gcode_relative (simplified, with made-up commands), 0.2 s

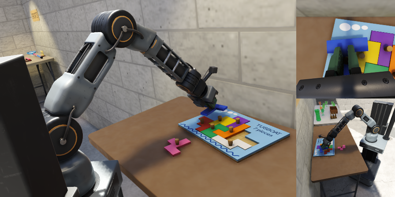R 512 -414 89, 55 -41 -73, -59 -81 1, 13. Base. Camera -474 -359 502, 92 18 -34, 13 -98 -16

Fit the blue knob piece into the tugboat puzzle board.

G91 G1 X-20.1 Y-10.8 Z0.0 A0.1 B0.5 C8.5 S0.1
